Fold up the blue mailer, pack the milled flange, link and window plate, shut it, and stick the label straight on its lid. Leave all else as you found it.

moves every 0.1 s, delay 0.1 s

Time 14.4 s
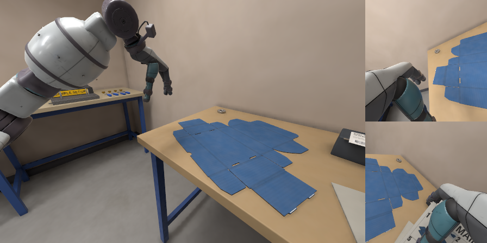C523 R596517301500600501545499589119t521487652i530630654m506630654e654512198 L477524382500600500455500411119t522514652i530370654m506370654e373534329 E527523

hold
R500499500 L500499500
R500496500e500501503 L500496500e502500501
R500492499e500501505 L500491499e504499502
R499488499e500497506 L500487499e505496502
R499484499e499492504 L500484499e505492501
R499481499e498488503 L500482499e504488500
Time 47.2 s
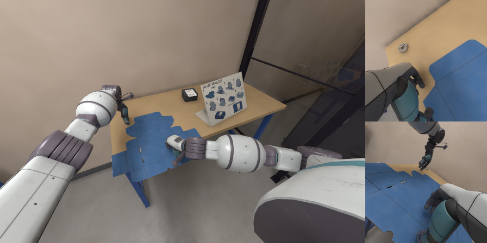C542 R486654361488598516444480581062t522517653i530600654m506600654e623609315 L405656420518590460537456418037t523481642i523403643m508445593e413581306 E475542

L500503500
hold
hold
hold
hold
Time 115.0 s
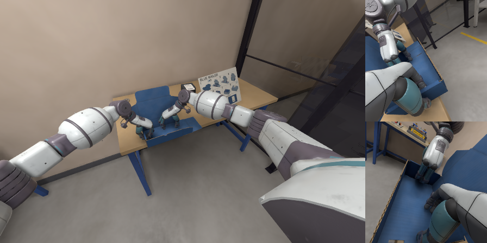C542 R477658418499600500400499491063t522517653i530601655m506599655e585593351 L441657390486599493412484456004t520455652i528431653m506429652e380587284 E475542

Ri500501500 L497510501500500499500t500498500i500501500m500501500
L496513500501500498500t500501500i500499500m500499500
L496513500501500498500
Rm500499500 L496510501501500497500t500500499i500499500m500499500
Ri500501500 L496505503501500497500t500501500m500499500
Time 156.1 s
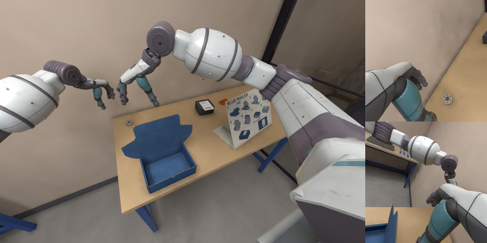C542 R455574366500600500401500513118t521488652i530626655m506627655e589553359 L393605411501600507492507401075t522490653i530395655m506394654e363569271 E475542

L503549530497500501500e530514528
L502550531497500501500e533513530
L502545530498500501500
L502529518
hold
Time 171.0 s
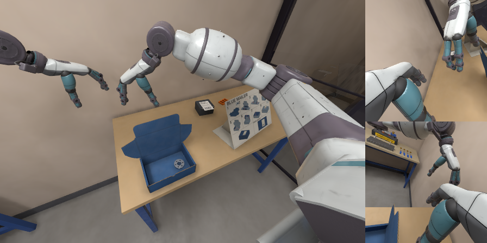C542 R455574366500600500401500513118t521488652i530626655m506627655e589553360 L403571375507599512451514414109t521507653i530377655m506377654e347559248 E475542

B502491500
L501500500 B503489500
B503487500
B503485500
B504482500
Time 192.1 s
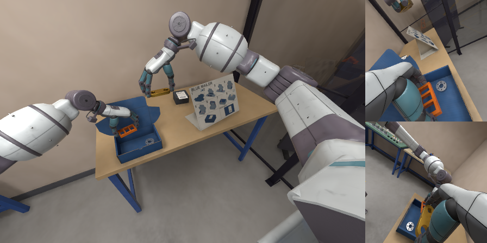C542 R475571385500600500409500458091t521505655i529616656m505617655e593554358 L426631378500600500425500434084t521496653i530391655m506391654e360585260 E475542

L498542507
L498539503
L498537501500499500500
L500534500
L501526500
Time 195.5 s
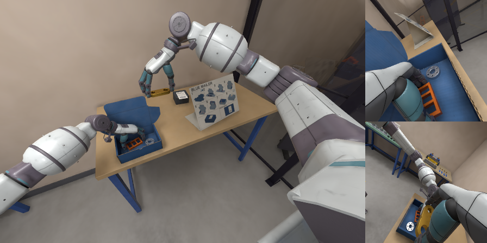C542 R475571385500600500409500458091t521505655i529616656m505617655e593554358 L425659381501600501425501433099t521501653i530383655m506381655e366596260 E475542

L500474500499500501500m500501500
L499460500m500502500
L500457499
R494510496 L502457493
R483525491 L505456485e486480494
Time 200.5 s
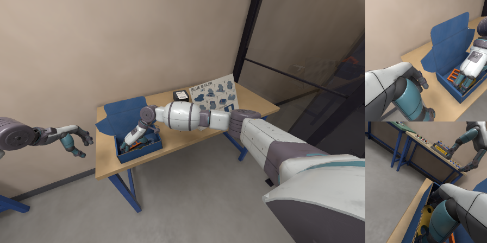C542 R434658366499600500410499456095t521502654i530618656m505618655e565594353 L386624345527596497520492402056t521480653i530404655m506404654e341576210 E475542

Ri500501500
hold
Rt500501500i500500501
hold
R500496500i500498500
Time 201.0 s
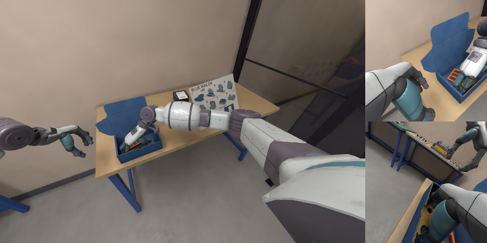C542 R434658366499600500410499456097t521502655i529619657m505619655e565594353 L386624345527596497520492402056t521480653i530404655m506404654e341576210 E475542

R499486501500500499500t500495499i500502500m501503500
R500478502t500492499i500509498m501501500
R502480503500501500500m500497500
R504489503499502500500m500492500
R505495504499503500500t500497500m500489500
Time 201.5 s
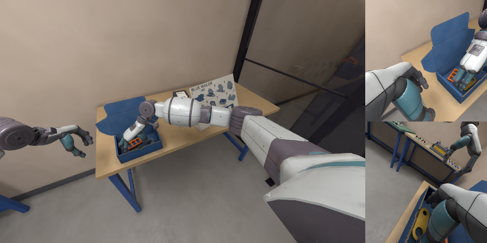C542 R435650367500600500410500457108t521494654i529626655m506618655e565591355 L386624345527596497520492402056t521480653i530404655m506404654e341576211 E475542

R506498505500503500500m500489500
R506500505500503500500t500498500m500489500
R506501505500503500500t501499500m500489500
R506500505500504500500t500501500i500498500m500500499
R507500505500504500500t500516503i500488503m500497499
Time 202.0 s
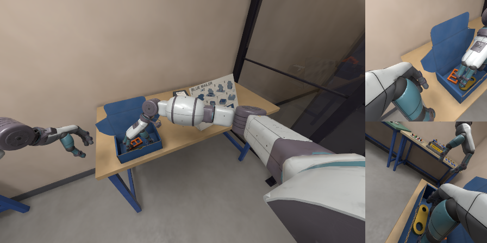C542 R438649370500600500407500462102t521491653i529627654m506601655e569590355 L386624345527596497520492402056t521480653i530404655m506404654e341576210 E475542

R507500505500503500500t500501500i500498500m500497500
R506500504500503500500t500501499i500498499
R506500504500503500500t500499498i500498498m500496500
R506500505500503500500t500506499i500493499
R506500505500503500500t500509500i500491500
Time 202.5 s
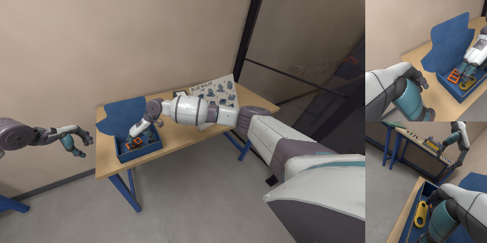C542 R441649372500600500405500468089t521498654i529618655m506597654e573590354 L386624345527596497520492402056t521480653i530404655m506404654e341576210 E475542

R506500505500504500500t500510500i500490500e507495501
R507500505500504500500t500511500i500490500
R507500505500503500500t500510500i500489500
R507501504500503500500t500510500i500489500
R506501504500503500500t500508500i500494500m500496500
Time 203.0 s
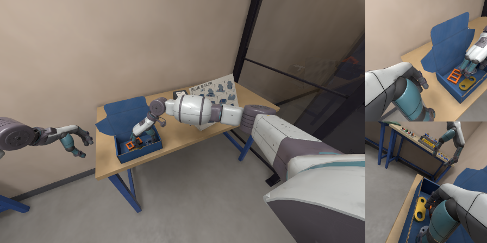C542 R445649375500600500403500474065t521513654i529602654m506597654e577589354 L386624345527596497520492402056t521480653i530404655m506404654e341576210 E475542

R506500505500503500500t500498500i501500500m500500501
R505503505500503500500t500499500i500499500m500501500
R505511504t500502500i500498500m500502500
R505516502t501514498i500491499m500496499
R503511501t500501500i501500500m500499500
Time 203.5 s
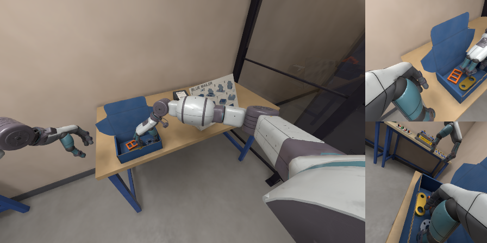C542 R448653377500600500402500478054t522521653i530595654m506596654e580590352 L386624345527596497520492402056t521480653i530404655m506404654e341576210 E475542

Rt500499500i500501500m500501500
hold
R500500500
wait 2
R500500501
R500501502
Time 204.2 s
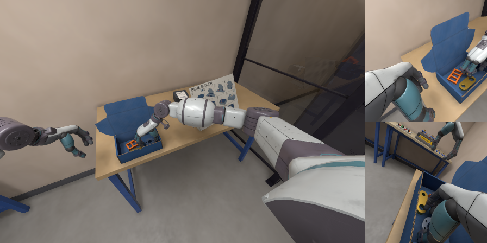C542 R448654377500600500402500478056t521520653i530596654m506596654e580590352 L386624345527596497520492402056t521480653i530404655m506404654e341576210 E475542

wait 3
R501502500
R501505500
R500508500i500500501
R501511500t499500500
R501513500
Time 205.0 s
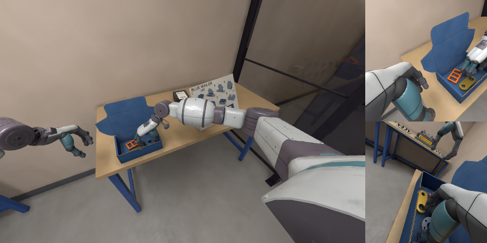C542 R448655378499600500402499478056t522520653i530596654m506596654e579591352 L386624345527596497520492402056t521480653i530404655m506404654e341576211 E475542

R501515500
R501516500501500497500i501502501
hold
Ri501503501
Ri501504501
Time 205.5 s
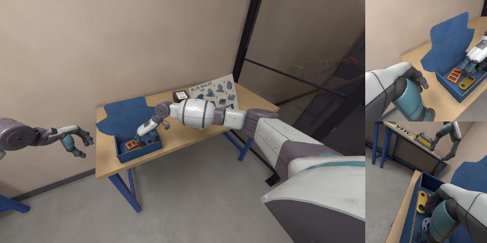C542 R447655378496600499402496479055t521520653i530594654m506596654e580592352 L386625345527596497520492402056t521480653i530404655m506404654e341576211 E475542

hold
Ri500505501
Rt501500500 L498499503
L494500517
Ri500506501 L489500537
Ri501506502 L487500551498500499500
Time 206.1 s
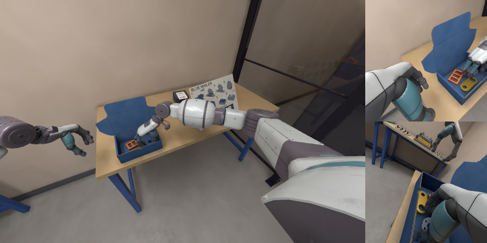C542 R447655379496600499402496479055t522520653i529594654m506596654e580592353 L385625349527596497520492402056t521480653i530404655m506404654e341577213 E475542

L487500554495500499500
Ri501507502 L498502548494500499500
L514505538495500500500e514501544
Rt499499500 L523509519501499501500
Ri500508501 L524511501508499503500
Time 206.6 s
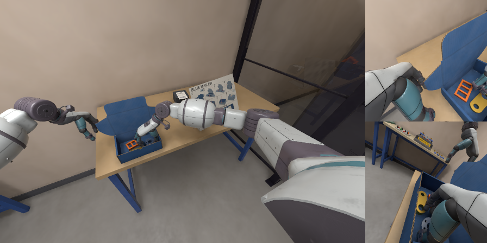C542 R447655378496600499402496479054t522520653i530594655m506596654e580592352 L386626371529595489519483403056t521480653i530404655m506404654e348580238 E475542

Ri500508501 L518515483514500504500
Ri500509501 L512515474519500504500
L512514474522500504500t500501500
L517514478522500504500
Rt499498500 L522513486522501503500i500505499
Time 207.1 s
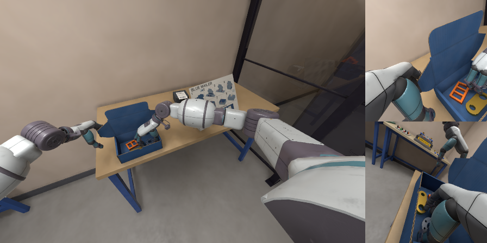C542 R448655379496600499402496479054t521521653i530595655m506596654e580592352 L395633362521595523520519404058t521480653i530399655m506404654e346589218 E475542

Ri500510501 L525511494522501503500i500507499
L528507505522501504500
L529504517521501504500i500506500
Ri501511501 L529504527516501503500e528544510
Rt500498500i501511501 L526505534511500502500e527536522
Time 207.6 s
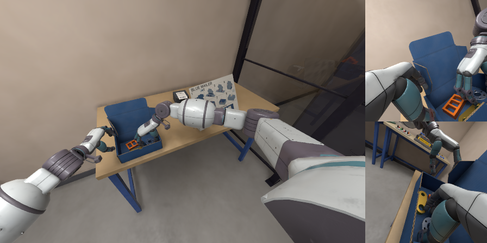C542 R448655379496600499402496479055t521520653i529595654m506596654e580592353 L407635366515583553517551416055t521481653i529407654m506404654e354606210 E475542

L519506539506500501500i501498501e524527530
R501516500 L513507541i501497500e519518534
Ri501511501 L509502520i500497500e508506519
Rt500497500i501511501 L509496489498500500500
L510491468496500499500i500498500m500497501
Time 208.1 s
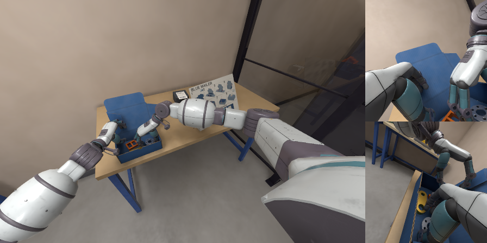C542 R447655378497600499402497479055t522520653i530595655m506596654e580592352 L416635377514580559517556419055t521481653i530405654m506405654e363617220 E475542

Ri500512501 L510489462496500499500
L511490462496500499500
R501515500 L511491464495501499500e487486478
R501499500 L508494477493508503500e483477492
R500477500 L504498496490517507500m500501499e481470510
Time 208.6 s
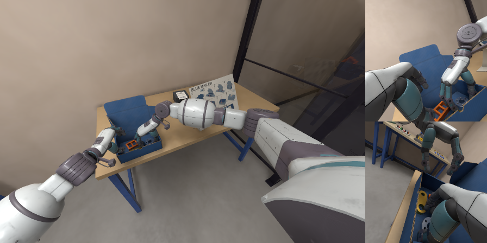C542 R448655378497600499402497479055t521521653i530597655m506596654e580592352 L422630359516583553516551415057t521481653i530404654m506403655e359613210 E475542

R497455502i501504500 L502499508489523510500e482466523
R499445502t500500499i500493499 L501497510489524510500m500501500e485465529
R508458501499506499500t500501500i500490499 L503500508488524510500e487465533
R518470505497515499500t500502500 L504501508488525510500e489463537
R528480511497522499500 L503499510488525510500
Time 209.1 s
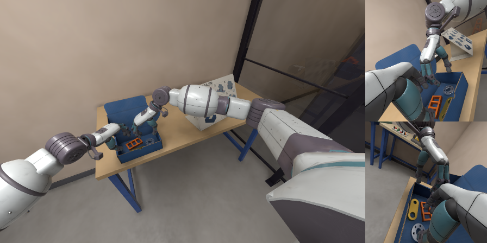C542 R450633378500600500401500485058t521519653i530599655m506596654e582582355 L424630361515594530472533410057t521481653i530404654m506404655e351598221 E475542

R534487513496525498500i500498500 L503500510488524510500
R536492513496526498500 L504502509488524510500
R535492514496526499500 L504501509488524510500
R534493515495525500500 L504507508490521508500
R534495516493524500500 L504518505493515506500
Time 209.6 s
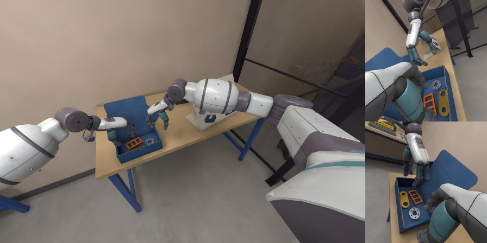C542 R467626385500600492405503531056t521520653i530596655m506596654e600576351 L426630365504600506432507427057t521481653i530404654m506404655e351584242 E475542

R534496516492523500500e527490489 L502532503495509504500
R534496516493523501500e526489489 L500541501
R534496517493523501500 L499547500
R533497516492523501500 L500548499
R524497512495516500500 L500534500e505511498
